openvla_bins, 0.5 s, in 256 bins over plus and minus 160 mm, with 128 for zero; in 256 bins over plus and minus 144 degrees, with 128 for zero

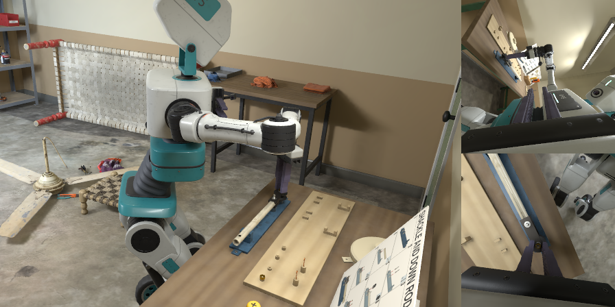R 177 119 1393, -6 92 39, -46 -37 81, 21. L -27 -165 1599, 22 39 -89, 6 -92 -39, 24. Base. Camera 701, 6 -92 -38

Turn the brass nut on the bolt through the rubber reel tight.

128 128 128 128 127 128 0 128 128 128 128 128 128 47 128 128 128
